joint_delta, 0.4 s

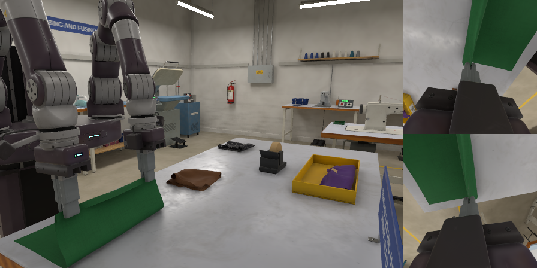R joints 1 32 7 113 0 24 -96, 446 -193 957, 7 0 -100, 99 9 7, 2. L joints -25 27 21 99 -4 29 -57, 432 26 957, 8 0 -100, -99 -10 -8, 2. Torso joints 743. Base. Camera 931 -455 1195, -56 81 -19, 82 57 0

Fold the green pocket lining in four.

R515409571648569343423498 L437413571615394387661498 B500500500
